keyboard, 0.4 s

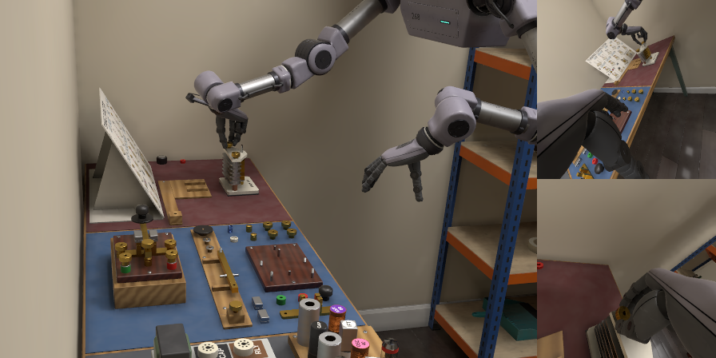R -92 588 1922, 3 100 4, 56 -5 83, 18, tips 15 30 124, 22 64 126, 5 62 124, -12 43 55, -28 40 51. L 314 532 1423, -5 100 2, 91 5 -41, 96, tips 15 12 123, 26 -105 124, 5 -106 125, -16 -106 122, -40 -102 103. Base. Camera 721, 2 34 94, 100 -5 0

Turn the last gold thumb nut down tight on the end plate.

R> q2 thumb -3 -10 2 index 1 9 2 middle 0 3 1 little 0 -1 0
